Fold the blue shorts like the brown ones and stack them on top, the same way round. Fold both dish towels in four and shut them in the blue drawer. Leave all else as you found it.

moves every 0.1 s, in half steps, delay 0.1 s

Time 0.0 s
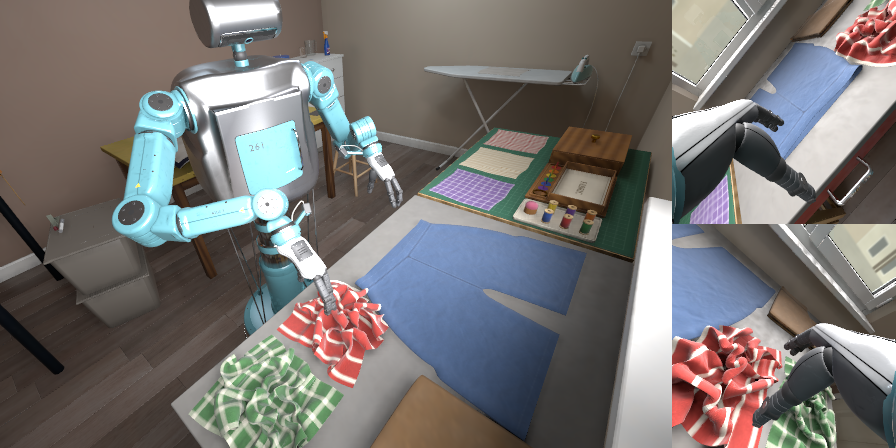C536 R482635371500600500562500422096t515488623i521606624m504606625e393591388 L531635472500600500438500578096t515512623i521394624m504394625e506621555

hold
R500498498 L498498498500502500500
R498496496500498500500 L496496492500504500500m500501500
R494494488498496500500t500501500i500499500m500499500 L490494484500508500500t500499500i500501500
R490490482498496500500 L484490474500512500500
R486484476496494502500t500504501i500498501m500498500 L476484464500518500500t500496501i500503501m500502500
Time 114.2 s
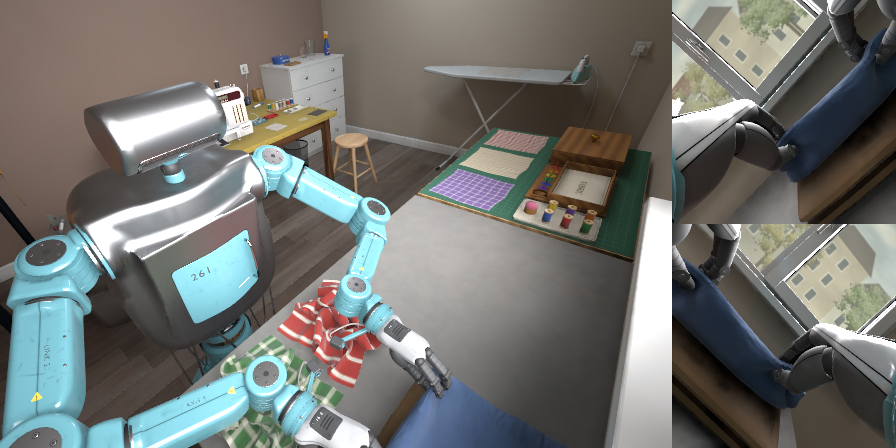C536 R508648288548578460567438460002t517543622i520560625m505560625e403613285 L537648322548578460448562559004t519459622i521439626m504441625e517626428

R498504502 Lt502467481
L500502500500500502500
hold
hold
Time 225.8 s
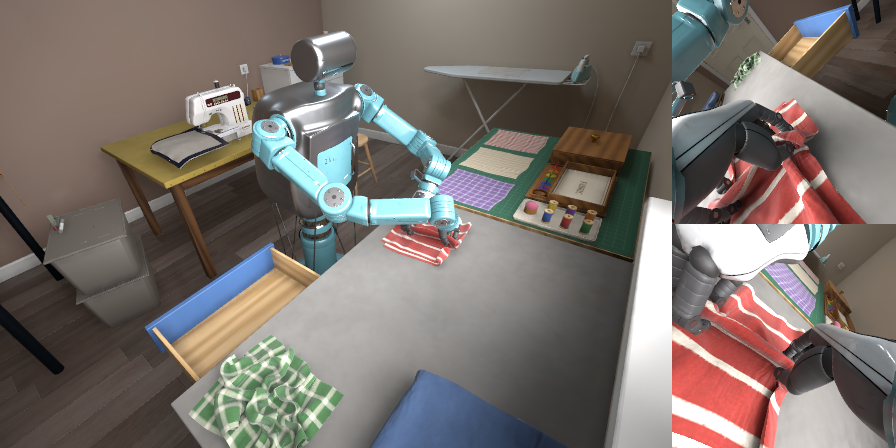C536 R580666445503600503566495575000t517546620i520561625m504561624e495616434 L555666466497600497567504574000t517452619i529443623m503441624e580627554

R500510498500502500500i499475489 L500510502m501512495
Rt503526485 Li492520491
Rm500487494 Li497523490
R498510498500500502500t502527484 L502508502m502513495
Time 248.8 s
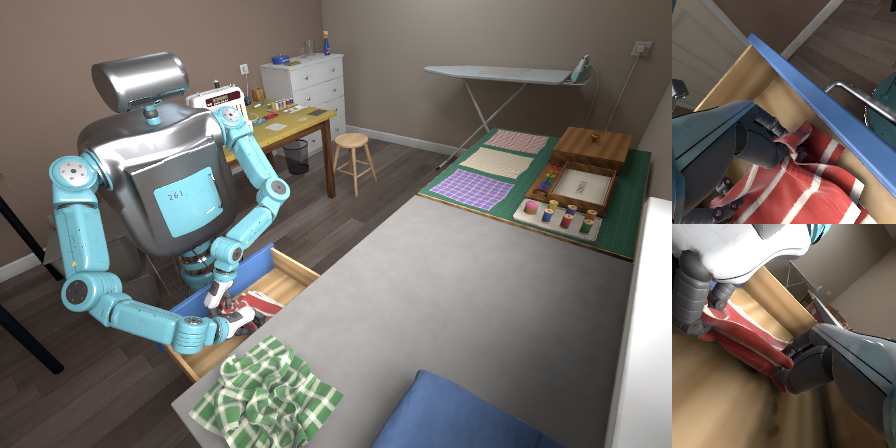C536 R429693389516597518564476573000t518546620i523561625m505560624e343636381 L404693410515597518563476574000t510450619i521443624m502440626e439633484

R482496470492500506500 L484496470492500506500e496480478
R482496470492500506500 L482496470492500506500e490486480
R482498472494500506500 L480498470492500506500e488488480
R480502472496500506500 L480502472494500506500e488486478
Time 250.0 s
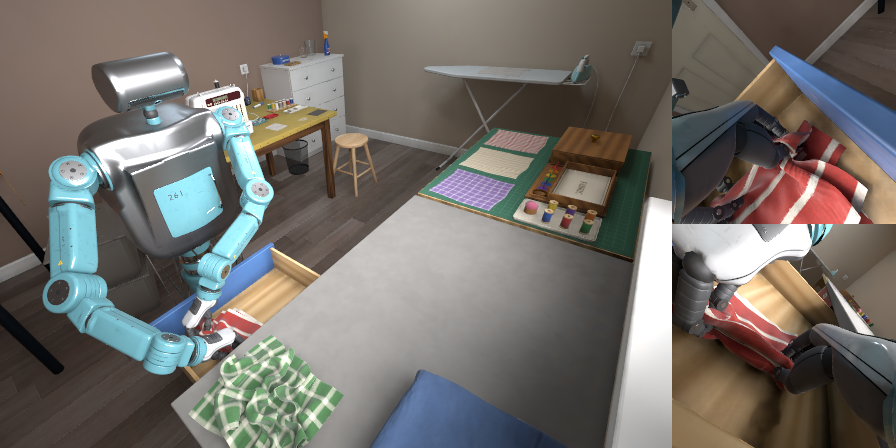C536 R416696371506600507565490575000t518546620i523561625m505560624e339632376 L392696392506600508565490576000t510450619i521443624m502440626e428628471

R496506494 L496508494
L498504496
Rt502528484
R500502500
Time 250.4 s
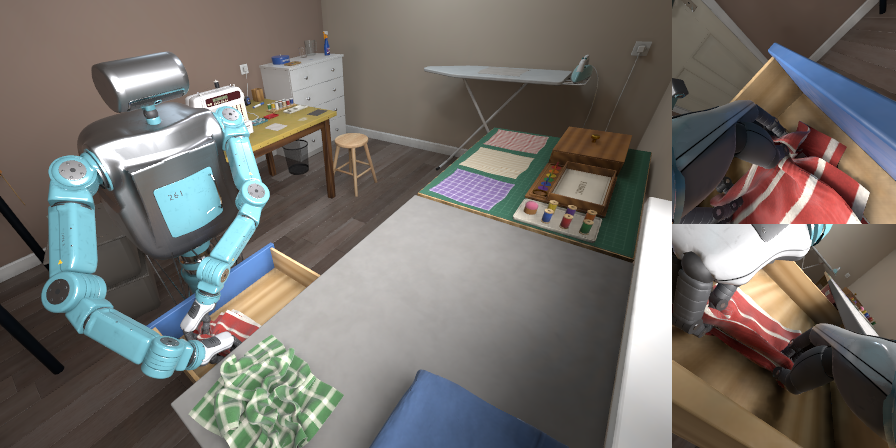C536 R415697370506600507565491575000t518546620i523561625m505560624e339631376 L391697391505600507565492576000t510450619i521443624m502440626e425628470

hold
Rt502527484
R500498500t500518491i497480492m499490496 L500498500t508483491i499517492m503512494
R500494500t498500500i497491497m499497499 L500496500t506501501i500506498m502506498
R500494500t497482504i498504500m499506501 L500494500t505520505i500492501m502495500
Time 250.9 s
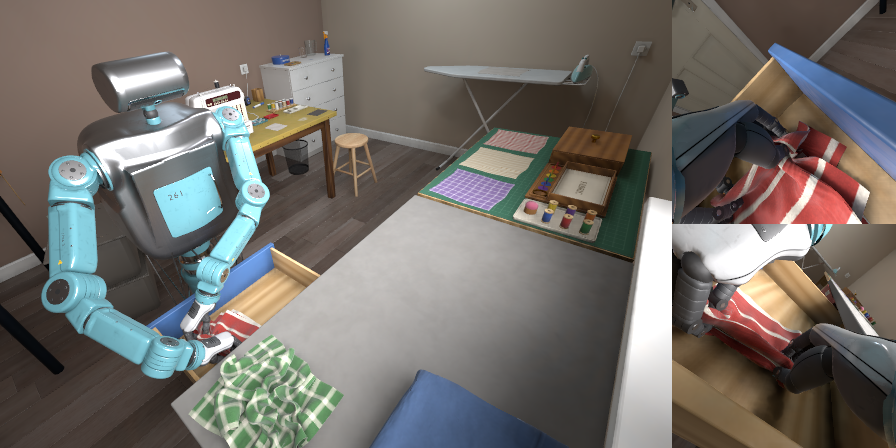C536 R415697370505600507565491575000t518546620i523561625m505560625e339631376 L391697391505600507565492576000t510450619i521443624m503440626e425628470

R500494500t497485504i499500500m500502500 L500494500t505517505i499496501m501501499
Rt497479503i500508500m500508500 L500496500t506523504i499491501m501495499
R500498500t499493501i500502500m500501500 L500498500t502509502i499496501m501499500
R500496500t500492500i500507500m500506500 L500496500t500508500i500491500m501492500
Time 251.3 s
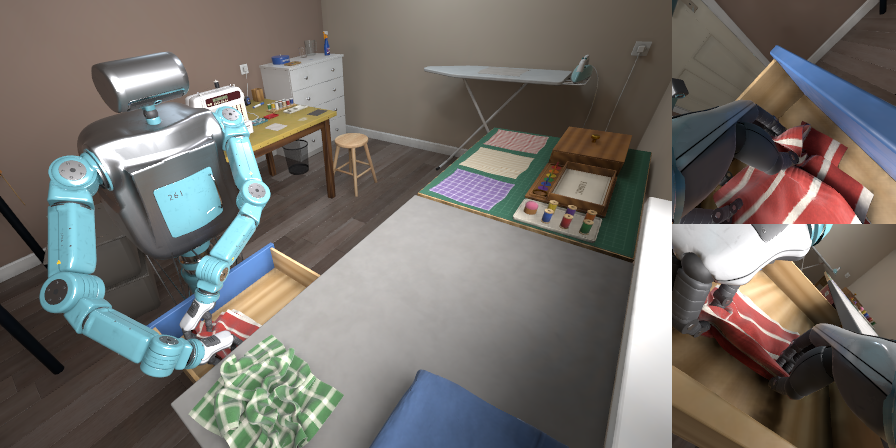C536 R415696370505600507565492575021t515528624i521564625m504565625e339631375 L391696391505600507565492576018t516470624i521437625m504437625e426628470

R500494500t501495500i500506500m500506500 L500496500t499506500i500488500m501489500
R500494500 L500494500i500488499m500488499
R500494500t500498500m500503500 L500492500t500503500i500493499
R500494500 L500494500i500501500m499499500
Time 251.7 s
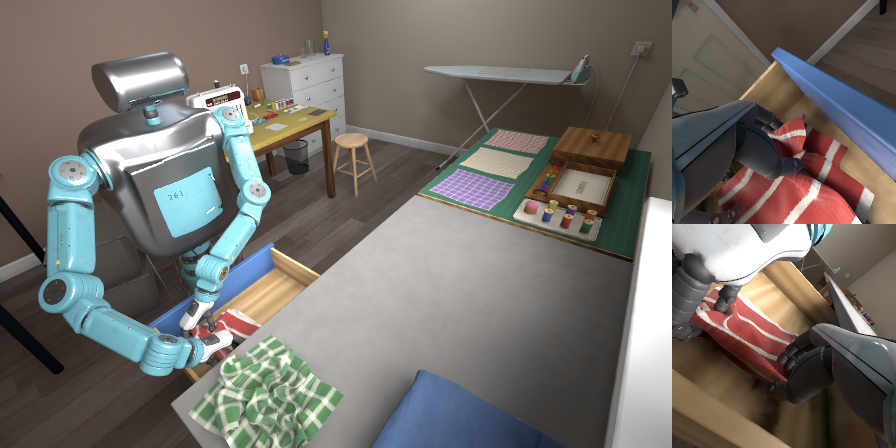C536 R415695370505600506565492575034t515522624i521571625m504571625e338630375 L391695391505600507565492576037t515477625i521425625m505426625e426628471

Li500504501m499503501
Lt500491498i500503500m500501500
Lt501481496i500508498m500503499
Lt502477494i500511497m500505498
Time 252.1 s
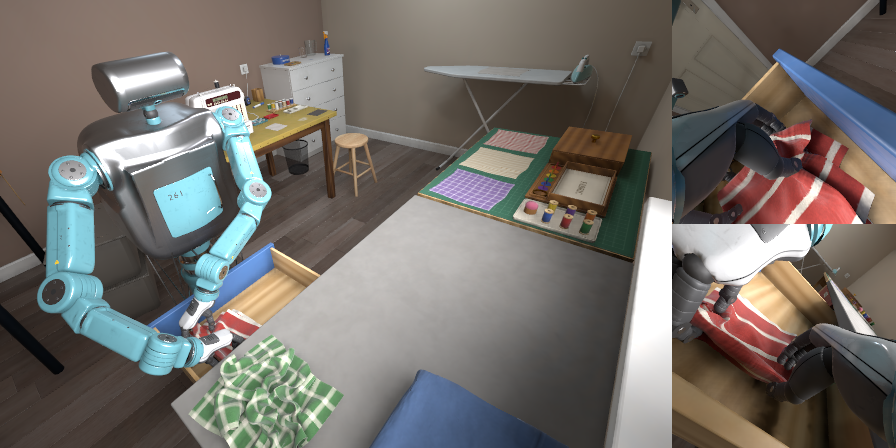C536 R415694370505600507565492575034t515522624i521571625m504571625e338630375 L391695391505600507565492576032t515474624i521427625m504426625e427628471

Lt500507501i500500501m500502500
Lm500500501
hold
hold
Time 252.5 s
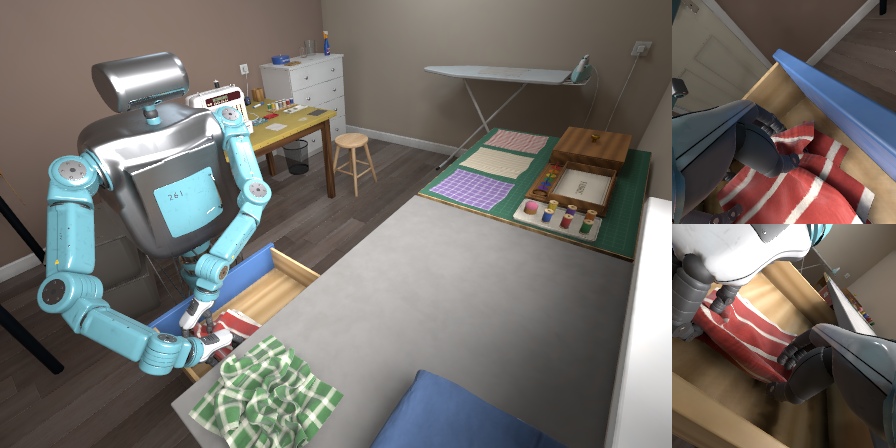C536 R415694370505600507565492575034t515522624i521571625m504571625e338630375 L391695391505600507565492576029t515473624i521430626m504429625e427628471

R500494500 L500494500
R500484500 L500484500
R500468500 L500472500t500501500
R502456500 L500460500
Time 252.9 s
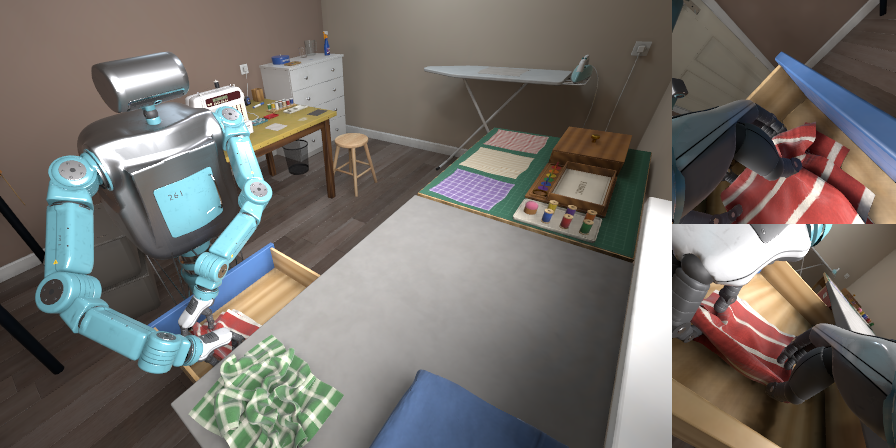C536 R415692370505600507565492575034t515522624i521571625m504571625e338630374 L391692391505600507565492576033t515477624i521429626m504428625e428627471

R502446500 L502448502
R500442502t500498500i500502500m500502500 L502440504t500502500i500499499m500499500e532474498
R500448502500508500500 L506438506498494500500e542462500
R500460502500514500500t500497500i500502500m500502500 L510442510498488502500t500503500i500497500m500498500e546464506
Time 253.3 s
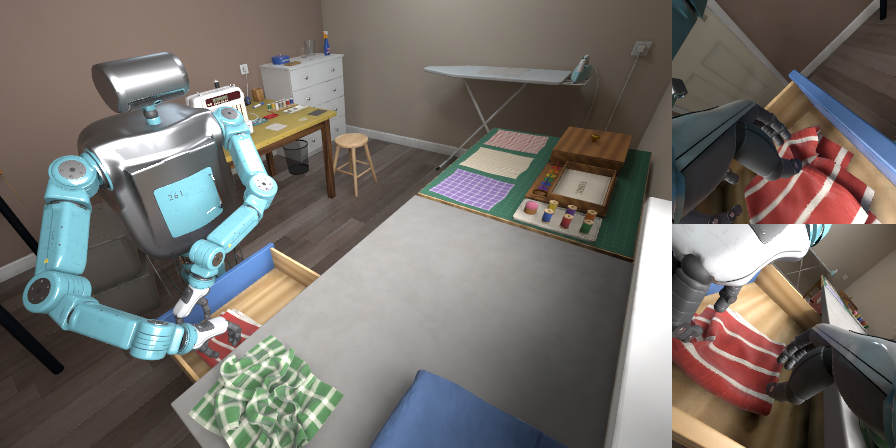C536 R416681370506600506566492575035t515522624i521572625m504572625e335626372 L391681391505600506564492576035t515478624i521428625m504428625e433624471

R498470500498520502500t500497500i500503500m500503500 L518444518496486502500m500498500
R496474502498524502500t500497500 L528446528496484502500t500503500i500497500m500497500
R496474502500524502500t500496500i500504500m500504500 L536446534496482504500t500503500i500498500m500497500
R494478502500524502500i500502500m500502500 L542450540496482504500i500498500
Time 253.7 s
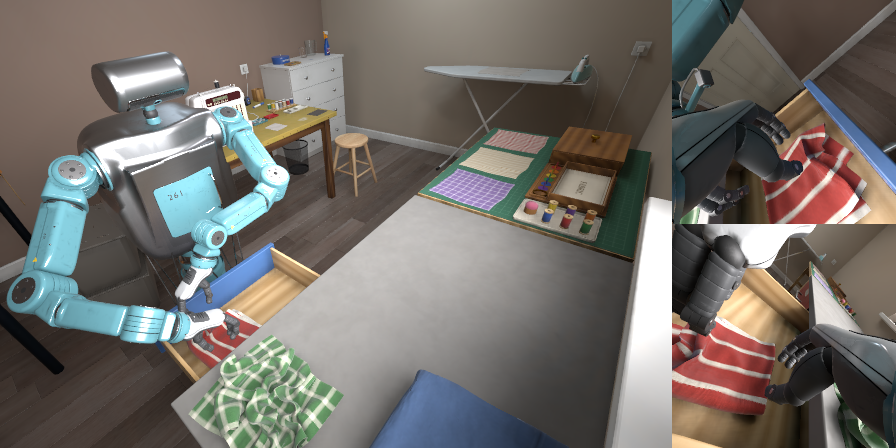C536 R415674371505600504577493564042t515519624i521575625m504575625e329624370 L396669396503600504555495583040t515481624i521425625m504425625e444618474

R494484504498524502500t500495500i500505500m500505500 L546454542496482502500t500503500i500497500m500497500
R496488504498524502500t500498500i500502500m500502500 L548458542498482502500
R496492504498524502500t500495500i500505500m500505500 L546460540498482502500t500503500i500497500m500497500
R494496506500526502500t500498500i500502500m500502500 L546462538498480502500
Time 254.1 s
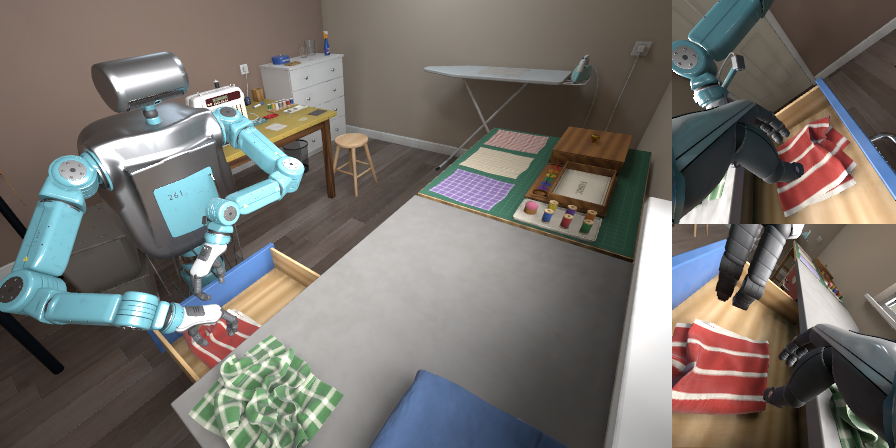C536 R414671371504600502587495549050t515515624i521579625m504579625e323623369 L406659405501600501544499590046t515484624i521422625m504422625e455616485

R492498506500530502500t500494500i500506500m500506500 L546464538498476502500t500503500i500497500m500498500
R494500506500532502500t500498500i500502500m500502500 L548466536498474500500m500498500
R494500508500532500500t500494500i500506500m500506500 L550468534500472500500t500503500i500498500m500498500e530482540
R492502512500532500500t500498500i500502500m500501500e478496500 L552470532500472500500i500498500m500498500
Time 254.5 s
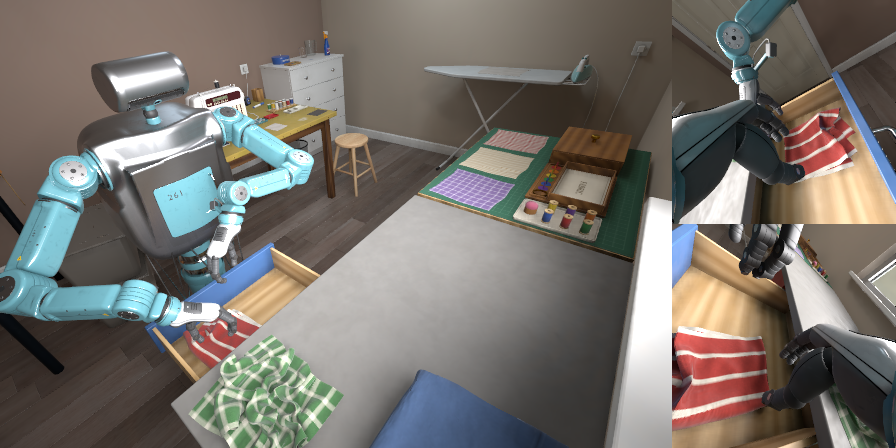C536 R413670372503600501596497529058t515510624i521584625m504584625e318622369 L416651413500600499527501596052t515487624i521420625m504420625e462615495

R492500512500532502500t501494500i500506500m500506500 L554470530500472500500i500498500m500498500
R492500514500532502500t501498500i500501500m500502500 L556474530500474500500t501502500i500498500m500498500
R492500514500532500500t500493500i500506500m500506500 L558476530500474500500i500498500m500498500
R492500514500530500500t500498500i500502500m500502500 L556478530500474500500t500502500i500498500m500498500
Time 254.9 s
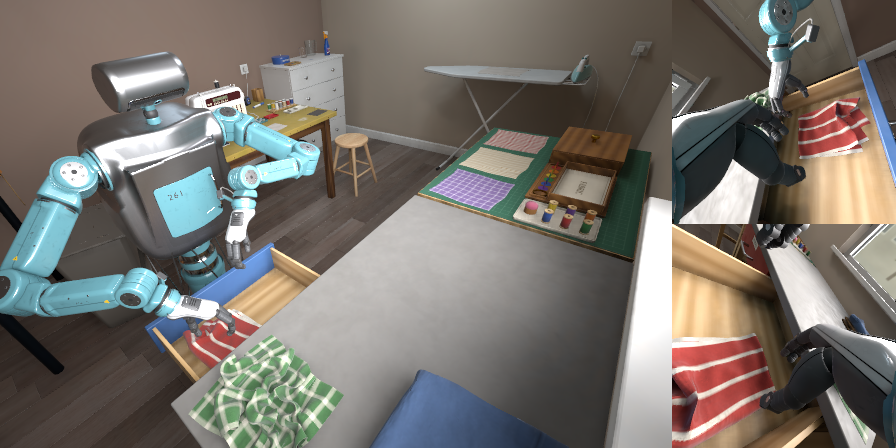C536 R411670375503600500600497506067t515506624i521588625m504588625e314622369 L427645419500600498507502600056t515489624i521418625m504417625e468611503

R492500514500526500500t500494500i500505500m500505500 L550482526500478500500
R494500512500522500500t500498500i500502500m500502500 L542488520500482500500t500501500
R496500506500514500500t500496500i500503500m500504500 L528492512500488500500
R498500504500508502500i500502500m500502500 L516496508500492500500
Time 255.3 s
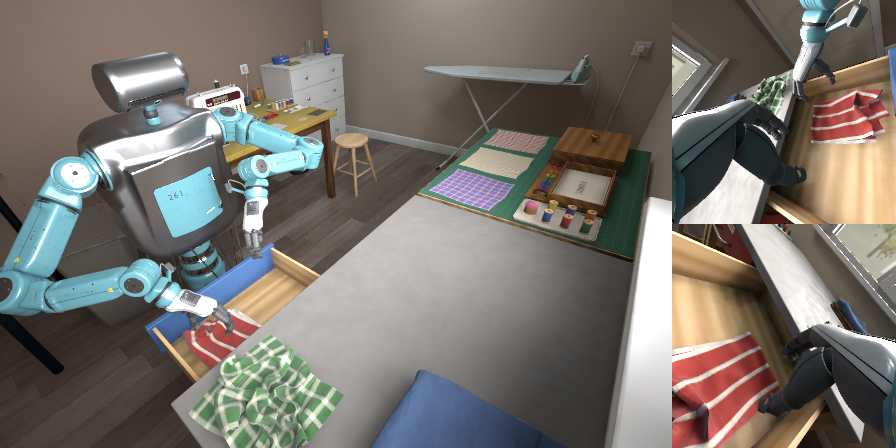C536 R410670378503600499599497487076t515501625i521592625m504592625e312625371 L437642424500600498491502600059t515490624i521416625m504416625e471610511

L508498504
R500500502500502500500
hold
hold
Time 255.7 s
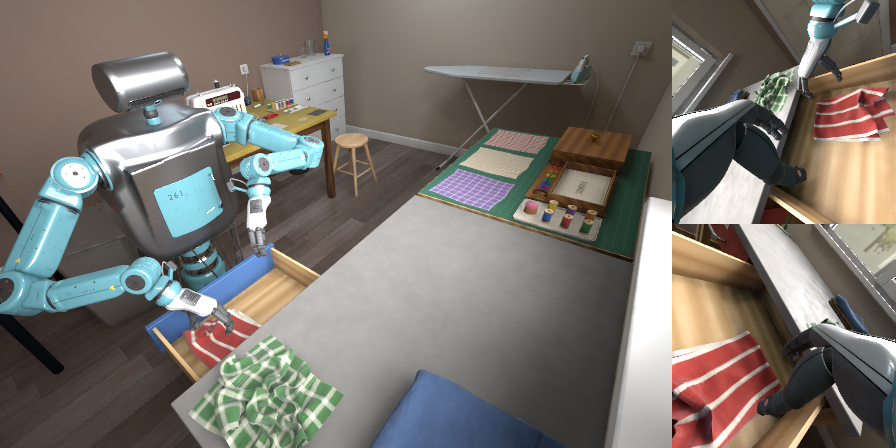C536 R409670378502600499599498485080t515499624i521594625m504594625e312625371 L439641425500600498489502599059t515490624i521416625m504416625e471609513

R500496498 L494502496500502500500
R500492496 L488506492502504502500
R500486492 L478510486502508504500
R498480490 L470516482502512504500i500501500m500501500
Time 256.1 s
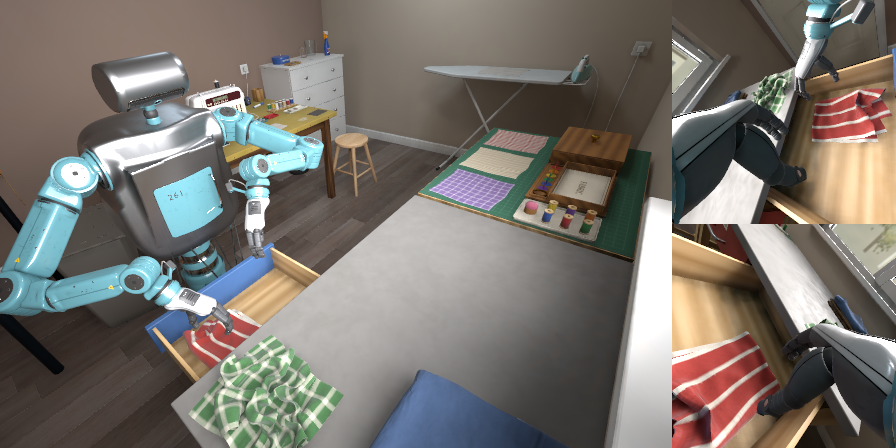C536 R409669378502600499599498485080t515499624i521594625m504594625e312625371 L437642424499600499491501600059t515490624i521416625m504416625e471610512

R496472484 L458522476502516506500
R494468480 L450526470502518508500t500498500m501500500
R492466476500498498500 L446530466502520510500t500499500m500501500
R492466474 L444532466504522510500e480512460
